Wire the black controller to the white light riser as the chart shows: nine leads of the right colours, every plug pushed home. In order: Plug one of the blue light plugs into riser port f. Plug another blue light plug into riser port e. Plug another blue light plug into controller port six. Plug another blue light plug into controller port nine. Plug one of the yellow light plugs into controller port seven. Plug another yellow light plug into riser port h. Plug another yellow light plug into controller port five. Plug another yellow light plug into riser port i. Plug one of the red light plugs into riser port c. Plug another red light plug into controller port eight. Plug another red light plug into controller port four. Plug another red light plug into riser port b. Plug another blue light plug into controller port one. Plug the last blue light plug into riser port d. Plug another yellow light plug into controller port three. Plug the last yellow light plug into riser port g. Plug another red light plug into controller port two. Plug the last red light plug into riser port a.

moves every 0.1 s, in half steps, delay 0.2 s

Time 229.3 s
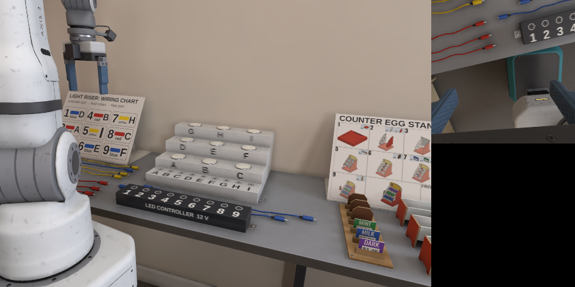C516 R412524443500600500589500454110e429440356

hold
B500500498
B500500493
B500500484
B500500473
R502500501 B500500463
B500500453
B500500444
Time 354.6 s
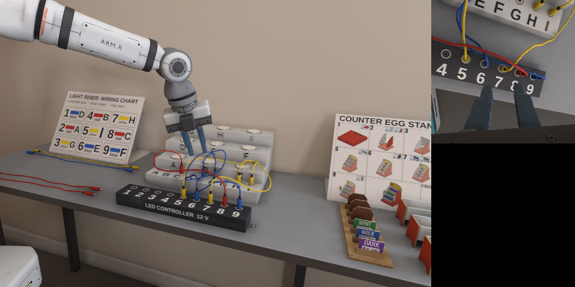C516 R485558423526595518596472509025e389484367

R400512538464470482500
R401516539464470482500
R401518539464472482500
R401520539466472483500
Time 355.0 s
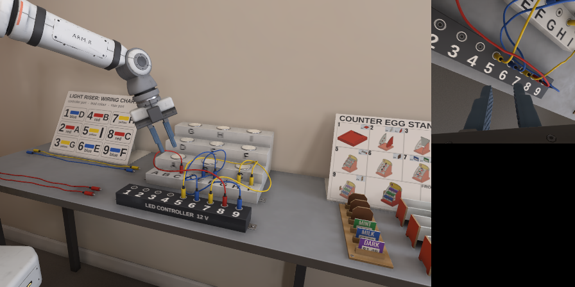C516 R464560431538592499585465538025e378482367

R403524540468472483500
R403528540466472483500
R405532541466474483500
R406534539465474484500
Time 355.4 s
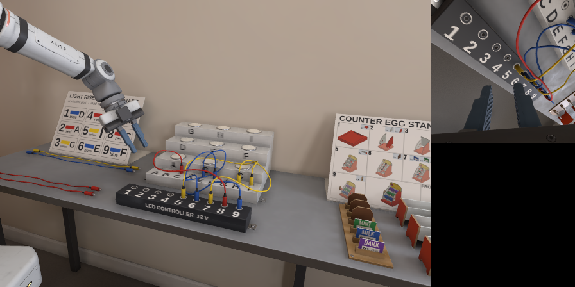C516 R443565440552584486570467564025e373482372

R408538540467474485500
R410546539466472483500
R414552536466472483500
R421558535468474483500
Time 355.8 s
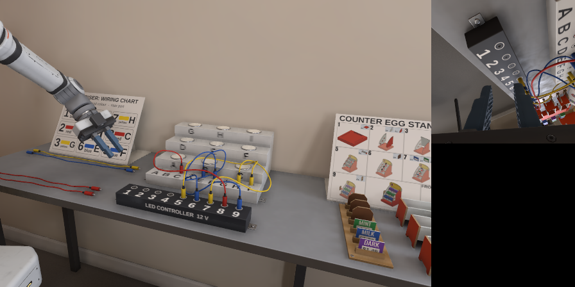C516 R423572449566571478551479583025e369485384

R431564533470476484500
R444568527474480489500
R461568520484486493500
R475556511491492496500
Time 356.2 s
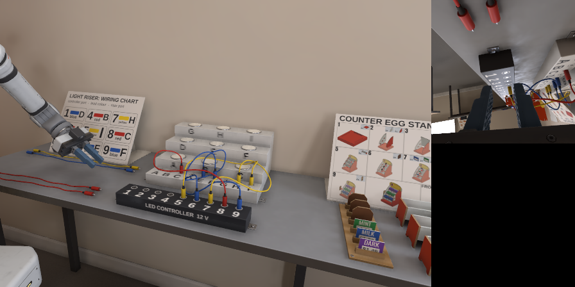C516 R406585456579557476532495595025e362493401

R487540505
R495522502
hold
hold
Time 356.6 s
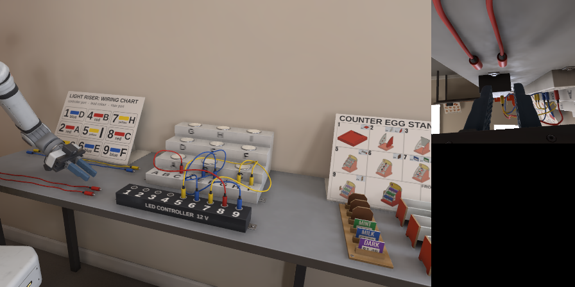C516 R402596459582553477527500596025e359498408

hold
R510510498
R517520497
R520530496500502500500
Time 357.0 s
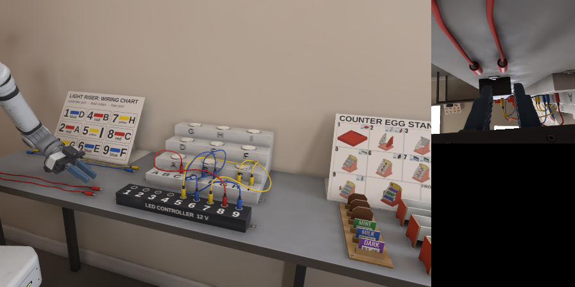C516 R402597458582553477527500596025e360498409

R515532496
R508528497
R503522499
hold
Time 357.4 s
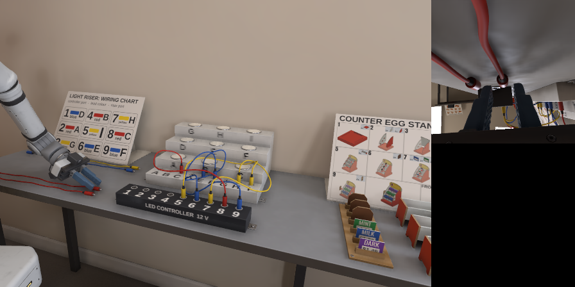C516 R405604458581553476528500596025e361500412

hold
R500502500500500500475
hold
hold
hold
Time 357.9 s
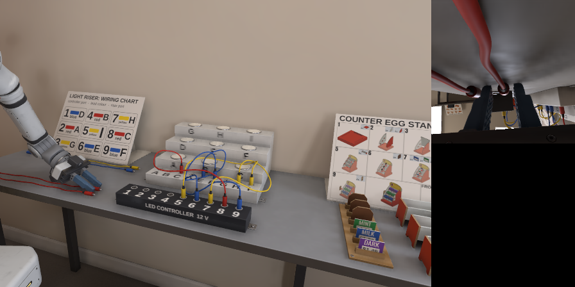C516 R405604458582552476528500596023e361501413

hold
hold
hold
hold
R504492502501502503500
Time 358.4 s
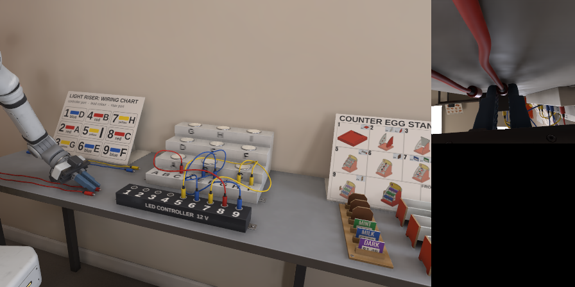C516 R405604457582552476528500596011e361501413

R506480501505504504500
R516462494513510506500
R525450489522516510500
R537446486530524516500
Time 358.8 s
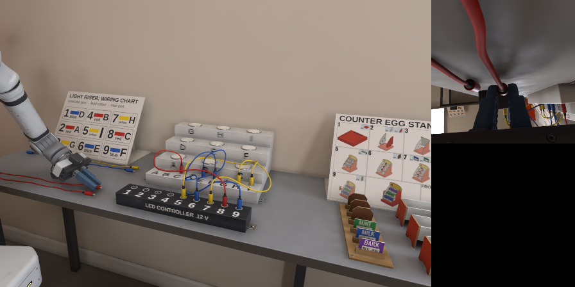C516 R407600457579556475532497595011e362498410

R548446482535530520500
R555444479539532522500
R561442477539532520500
R565442477539532520500
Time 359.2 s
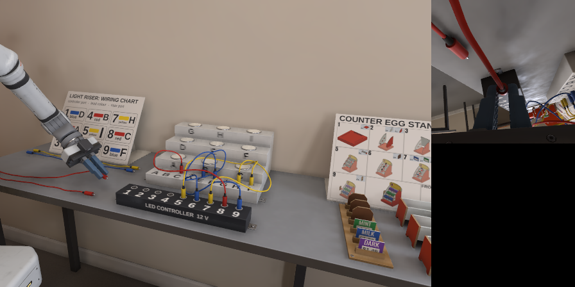C516 R417589454565572476552480583011e369489394

R568444476539532520500
R571444475539532520500
R571446475539532520500
R571450475539532520500
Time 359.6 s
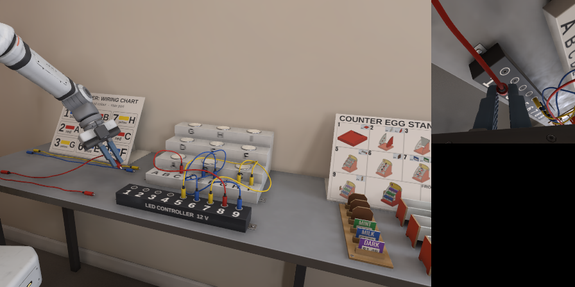C516 R431577448549586486574468559011e374484378

R569450474539532520500
R569454474539532520500
R569456474539532520500
R566462475538532519500
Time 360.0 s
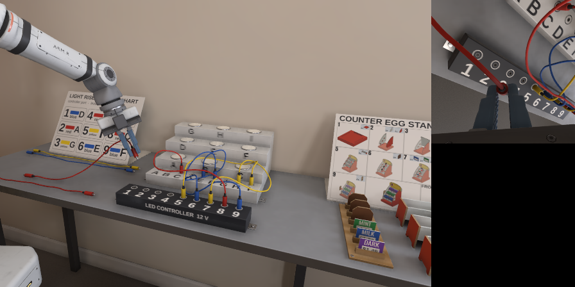C516 R448565442532595506591468525011e376482368

R562466475538532519500
R559474476539532520500
R554482478539532520500
R548496482539532520500
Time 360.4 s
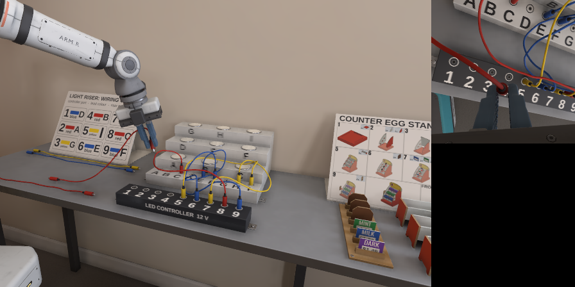C516 R459559437523594524597477498011e378481363

R539510487538530519500
R526536490532526517500
R515562496525520513500
R507586499515512507500
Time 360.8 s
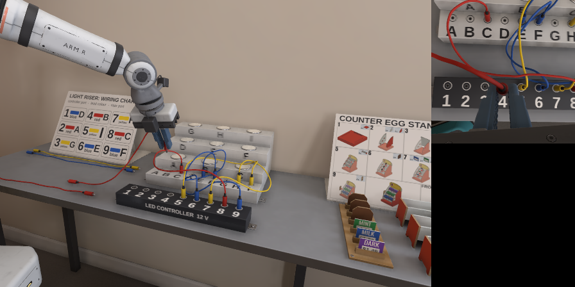C516 R468562434518588545596495472011e381482362

R503598499505504502500
R499592502
R500576504500500500500
R500550504
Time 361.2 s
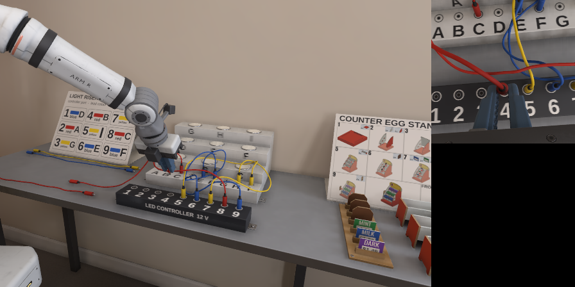C516 R469581434517585550594500467011e389484365

R500528504
hold
hold
hold
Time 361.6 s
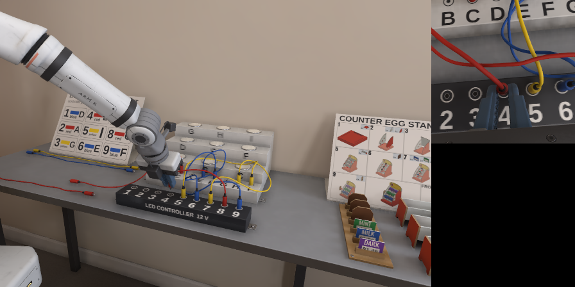C516 R469588435517585550594500467011e392485368

R500500500
R500502500
R500508500
R498514499
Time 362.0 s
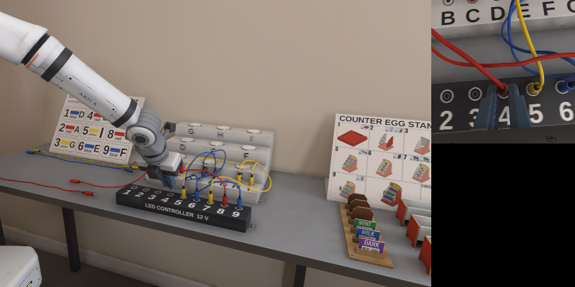C516 R469589435517585550594500467011e392485368

R498514499
R500514500
R500516500
R500518500
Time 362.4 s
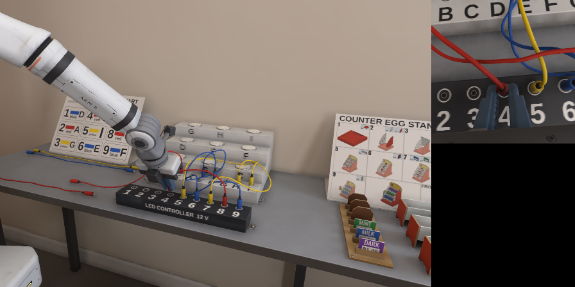C516 R469591434517585550594500467011e394486368

R501520498
R501524498
R501522498
hold
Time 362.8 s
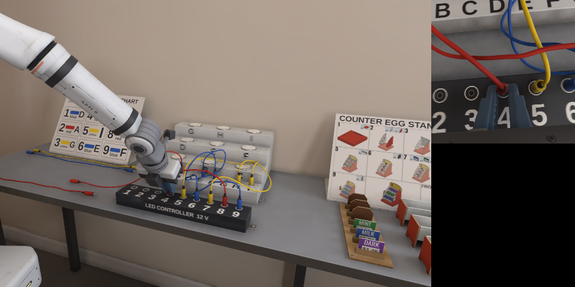C516 R469594435518584551595500467011e395486369

R501504498
R501498498
hold
hold
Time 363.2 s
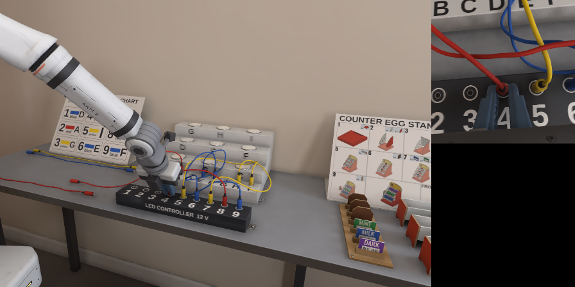C516 R469595435517585550594501467011e396486369

R499496497500500500513
hold
hold
hold
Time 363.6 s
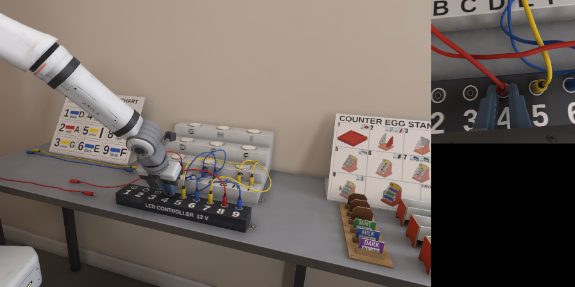C516 R469594434517585550594501467018e396486369

R500500500
R498494495
R495482487
R493460477
